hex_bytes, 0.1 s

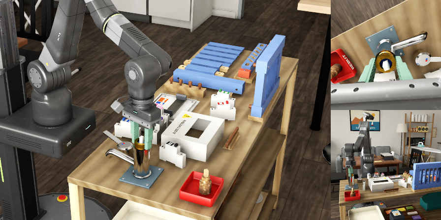R -54 804 1313, 0 100 0, -74 0 68, 41. Base. Camera 1773, 1 47 88, 100 -2 0

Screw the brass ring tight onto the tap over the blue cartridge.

8008008007FF800A8AB78800800800
